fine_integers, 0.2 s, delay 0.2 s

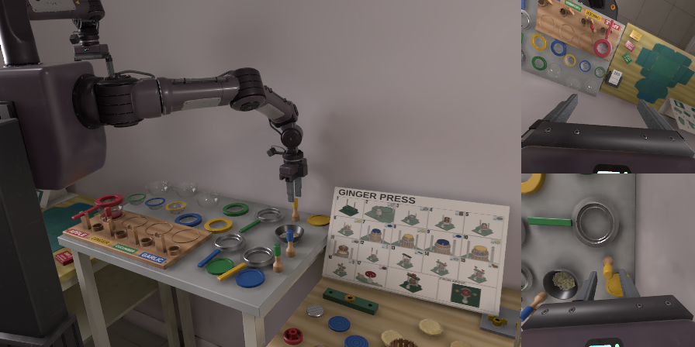R 521 -528 92, 0 0 -100, 95 -31 0, 40. L 566 184 496, 0 0 -100, 0 100 0, 110. Base. Camera -748 -776 636, 91 26 -33, 25 -97 -7
52133,-52797,9226,-25390,-18493,24,3971,56632,18425,49640,12,31371,0,11000,0,0,0

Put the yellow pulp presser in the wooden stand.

52108,-52888,7069,-25426,-18513,-53,771,56646,18418,49625,12,31382,-9,11000,8,0,2
